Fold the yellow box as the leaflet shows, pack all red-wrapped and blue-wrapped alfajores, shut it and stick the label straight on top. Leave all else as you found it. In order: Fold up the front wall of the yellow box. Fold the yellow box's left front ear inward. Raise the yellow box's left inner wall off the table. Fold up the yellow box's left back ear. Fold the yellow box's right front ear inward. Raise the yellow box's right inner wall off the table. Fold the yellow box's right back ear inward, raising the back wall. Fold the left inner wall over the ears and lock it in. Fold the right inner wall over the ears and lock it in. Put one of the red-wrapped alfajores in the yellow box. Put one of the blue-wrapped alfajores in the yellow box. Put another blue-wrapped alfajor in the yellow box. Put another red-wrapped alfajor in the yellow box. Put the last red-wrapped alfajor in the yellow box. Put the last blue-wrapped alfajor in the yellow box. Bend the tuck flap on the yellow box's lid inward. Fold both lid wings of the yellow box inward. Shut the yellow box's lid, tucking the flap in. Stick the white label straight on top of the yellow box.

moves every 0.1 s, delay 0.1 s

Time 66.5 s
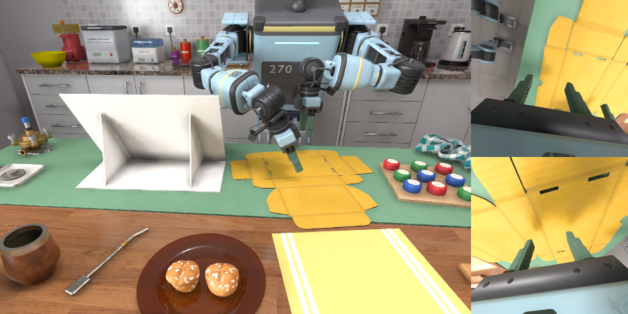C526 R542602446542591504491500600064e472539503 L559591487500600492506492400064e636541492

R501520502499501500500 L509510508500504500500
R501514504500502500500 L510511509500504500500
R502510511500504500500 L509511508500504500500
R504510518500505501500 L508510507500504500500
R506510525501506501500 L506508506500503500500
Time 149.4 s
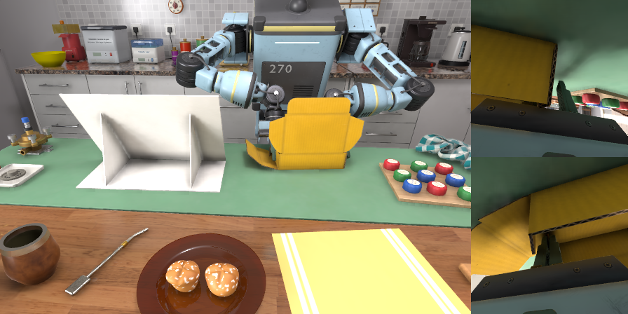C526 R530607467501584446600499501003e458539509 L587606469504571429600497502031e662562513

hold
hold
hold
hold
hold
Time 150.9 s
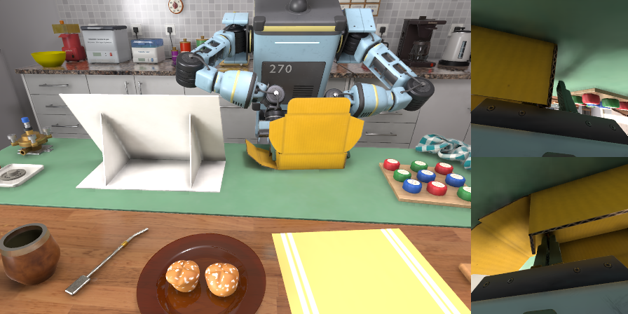C526 R530607467501584446600499501003e458539509 L587606469504571429600497502031e662562513

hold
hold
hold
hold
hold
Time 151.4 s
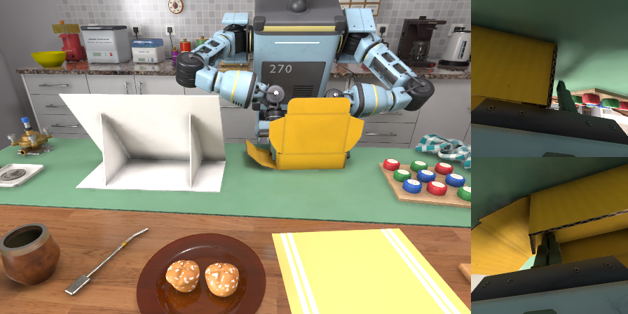C526 R530607467501584446600499501003e458539509 L587606469504571429600497502031e662562513

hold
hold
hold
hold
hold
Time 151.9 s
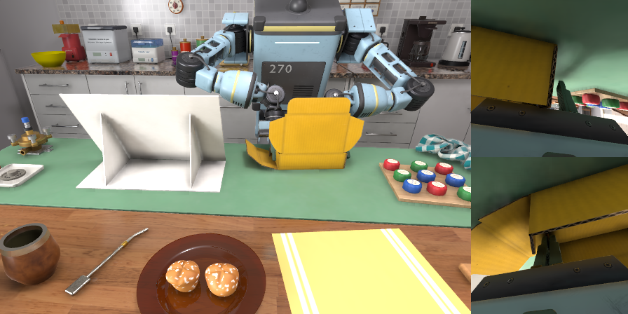C526 R530607467501584446600499501003e458539509 L587606469504571429600497502031e662562513

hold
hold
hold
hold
L512516497
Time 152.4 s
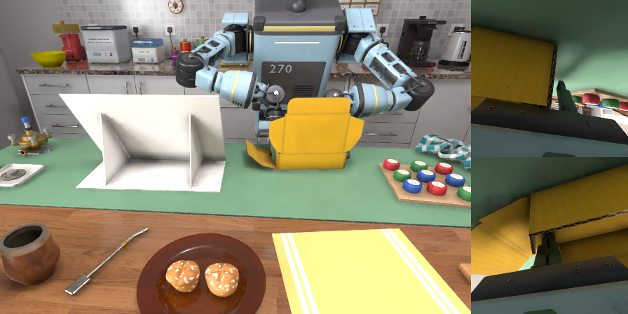C526 R530607467501584446600499501003e458539509 L587606469504571429600497502031e662562513

L511518497
L511519497
hold
hold
hold
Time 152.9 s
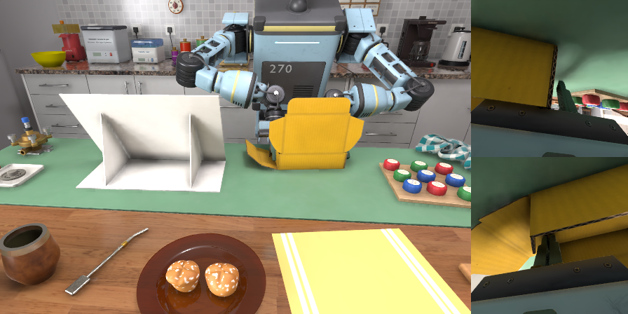C526 R530607467501584446600499501003e458539509 L587606469504571430600497502031e662562513

hold
hold
hold
hold
hold
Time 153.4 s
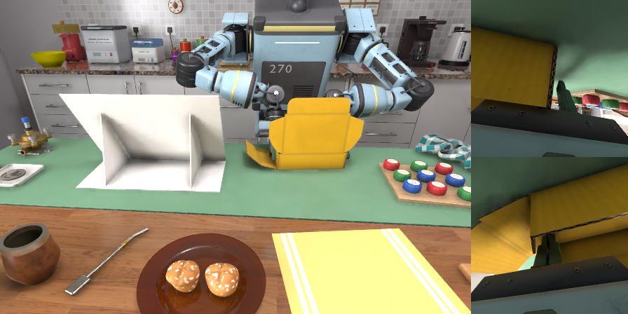C526 R530607467501584446600499501003e457539509 L587606469504571430600497502031e662562513

hold
R493510498 L508514497499498496500
R494509499 L505511498499498497500
R496508499 L502507499499498499500
R497508499 L498503499499498500500
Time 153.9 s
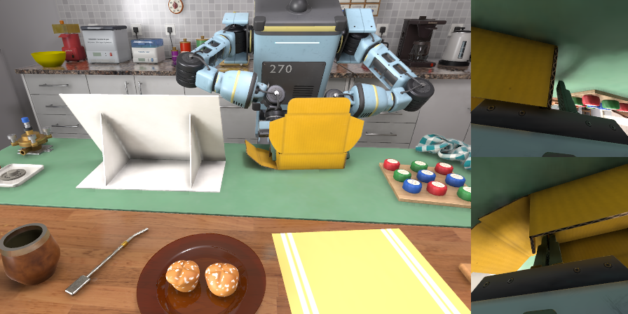C526 R530607467501584446600499500003e458539509 L587607469504572430600497502030e662562513

R498507500 L495499500498498500500
R498506500 L493496500497499501500e494500496
L494498500e495499497
hold
hold
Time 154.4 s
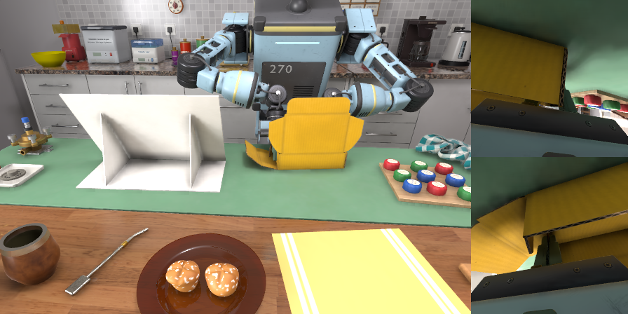C526 R531607467500585447600500499002e459539508 L585605470503571430600500503030e661562512

hold
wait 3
L501500500
hold
L500501499
hold
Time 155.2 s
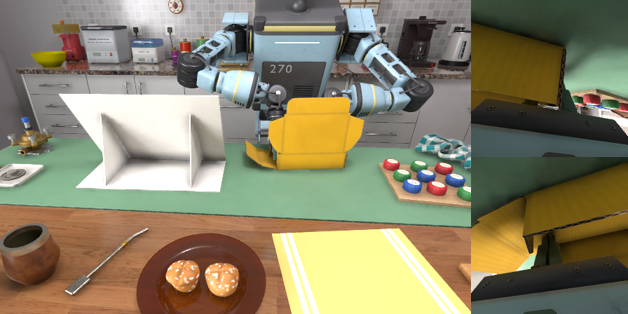C526 R531607467500585447600500498002e459539508 L586605470503571429600499504030e661562512

hold
R498501500502501500528 L500506499500500500479
R500497500 L500510498
R502495502499499500500 L500509499
R505496505496497500500e500497499 L502508499500500499500
R511499505496497500500 L502508499500500499497
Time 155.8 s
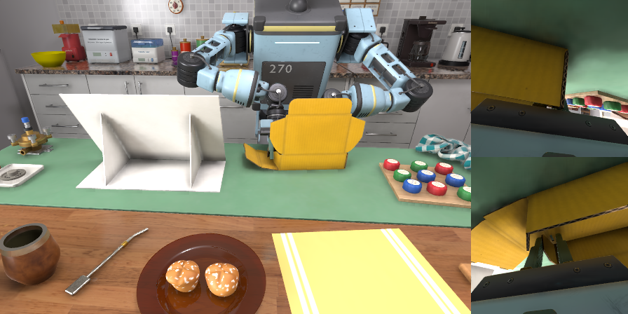C526 R531605467500585447600500499030e459539508 L585606469502571430600500503009e660563512

R519501504498498499500
R520501501503499500500
R517500497507499500500
R512499492510499500500
R508499489512500501500
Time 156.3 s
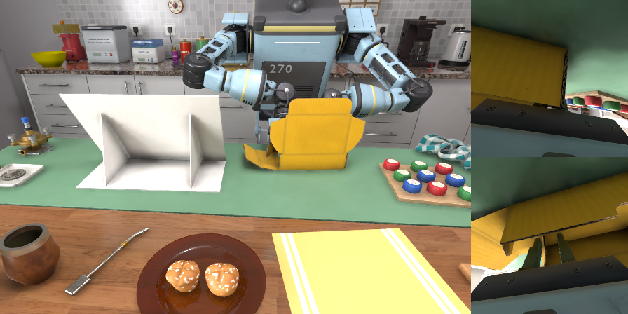C526 R539605468502585448600500502030e465539505 L585606469503571430600500503009e660563512

R510498486508500500500e514492493
R512498485503500500500
R505493493501500500500
R497485503
R488475509
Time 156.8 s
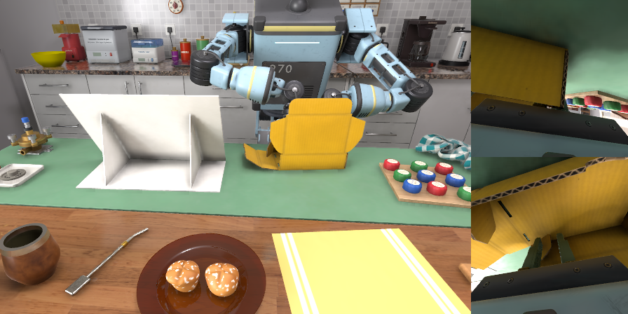C526 R544603463501591459600500502030e471536502 L585606469502571430600500503009e660563512

R482470512500500498500
R473473508500500495500e461485514
R465479504500500492500e453488522
R462483501500500490500e450491528
R462485500499500490500e452494532
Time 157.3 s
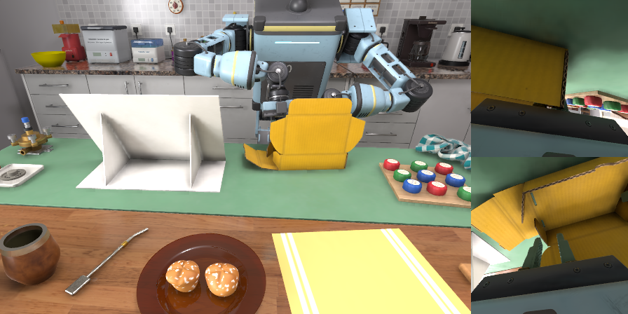C526 R532589467508591458600492502030e454529509 L585606469503571430600500503009e660563512

R469489501500500492500e463496529
R479492500500500494500e477498521
R490497499e488498511
R497501499500500499500
hold
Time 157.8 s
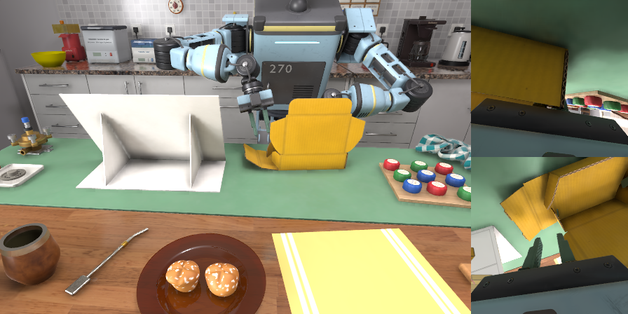C526 R518584468520588458598479503030e437527522 L585606469503571430600500503009e660563512

hold
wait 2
R501500500
hold
R501500499
hold
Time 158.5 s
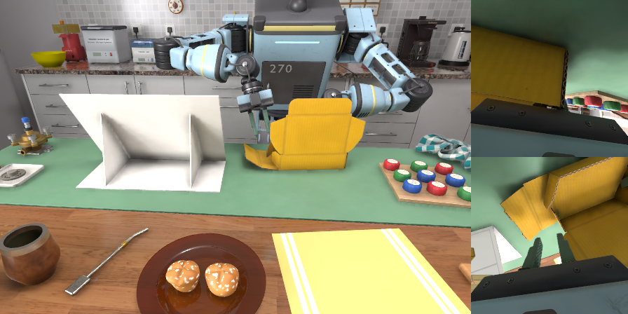C526 R518584468520588457598479502030e437527522 L585606469503571430600500503009e660563512

hold
R503505502503499503500
R507510506506499506500
R511515510508499509500
R513519513510498512500
R512525512510498512500
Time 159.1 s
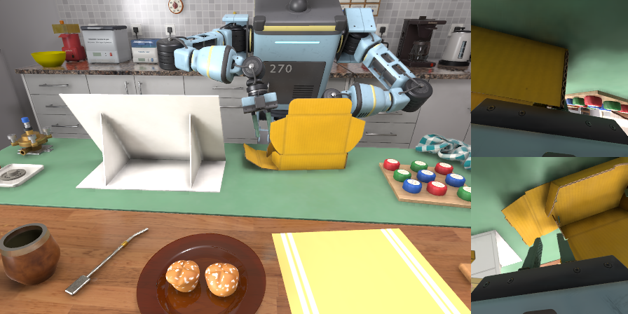C526 R521587471513593464599487502030e442527517 L585606469503571430600500503009e660563512

R511529509509499509500
R511530505507500505500e521511488
R513527500505500502500
R521517498504500500500
R529507498503500500500
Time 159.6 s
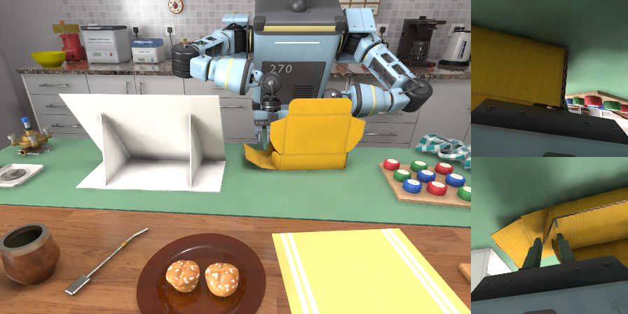C526 R527602475501598479600500503030e455532508 L585606469503571430600500503009e660563512

R532501503502500500500
R531500511
R524500516e517501494
R515500517e510500496
R507500510e504500498
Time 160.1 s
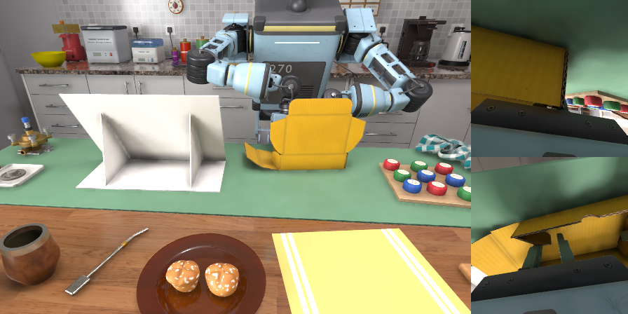C526 R542603479501598482600500503030e468535503 L585606469503571430600500503009e660563512

R501501502
R495500491
R489498484499500500500
R481490482496500500500
R474482483493500499500
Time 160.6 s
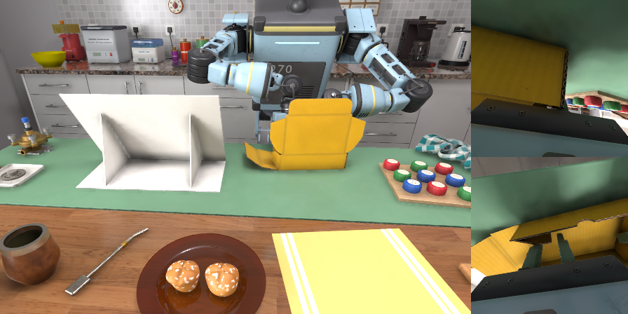C526 R542603478501598481600500503030e468534503 L585606469503571430600500503009e660563512

R470476485492500496500
R469475488491501492500e457487521
R468476488490501489500e454489527
R469478488491501488500e456493531
R475483490493501490500
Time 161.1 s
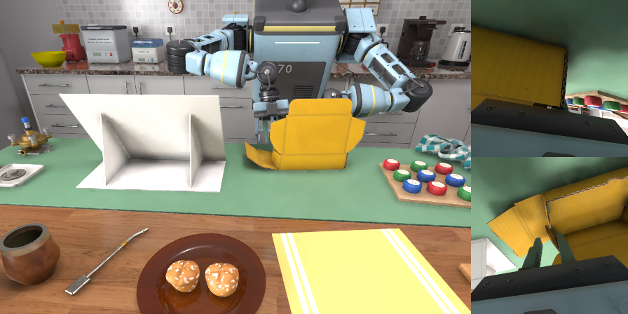C526 R526591471511593466599490503030e448528513 L585606469503571430600500503009e660563512

R482489492494500493500
R491495496
hold
hold
hold
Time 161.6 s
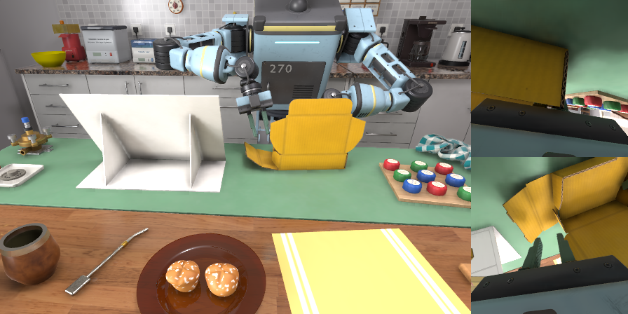C526 R518585468521588458598479504030e437527522 L585606469503571430600500503009e660563512

R490505500500501499500
R478509502500501498500
R466513504500500497500
R459516505500500496500
R459523505e476500534
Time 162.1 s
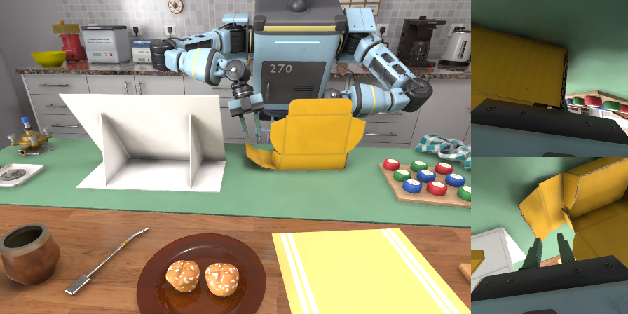C526 R511587469522588458597477504030e430529530 L585606469503571430600500503009e660563512

R468529504501500498500e485502524
R490531498500500498500
R511529492500500496500
R522517490501500492500
R522503491501500488500
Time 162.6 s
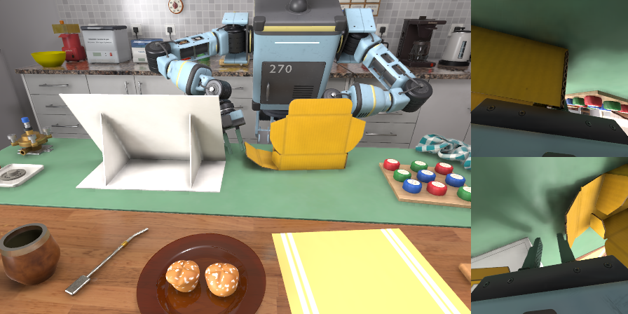C526 R499603470528586458595471504030e425533538 L585606469503571430600500503009e660563512

R519495494501500486500
R516492495501500485500
R520490497501500484500
R526490498500500483500
R531494499500500483500
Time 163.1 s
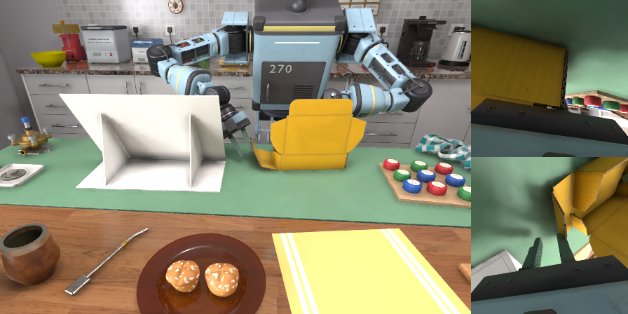C526 R508601468549577459585447503030e426535538 L585606469503571430600499504009e660563512

R531497499501500484500e507508493
R534497499501500485500e509509490
R536495498500500487500
R534494500500499491500
R527494499
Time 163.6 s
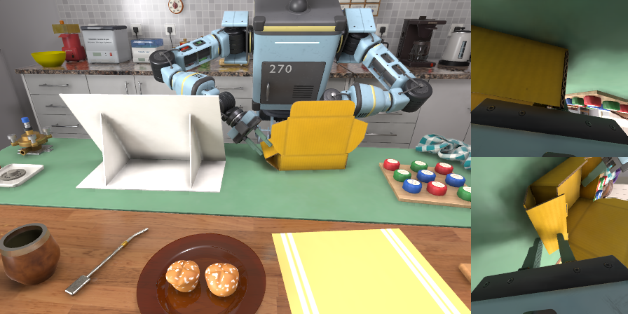C526 R525598468569560459566425503031e430540534 L585606469503571430600500504009e660563512

R516497500501500499497
R507500499501500499509
R502501499500500500500
hold
hold
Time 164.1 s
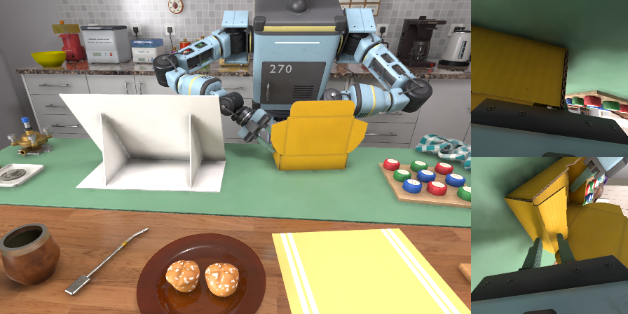C526 R532596467571558460564423503030e433543532 L585606469503571430600500504009e660563512

hold
R501502500500500503500
R502502500499500508500
R504503499499500513500
R505503498498501517500
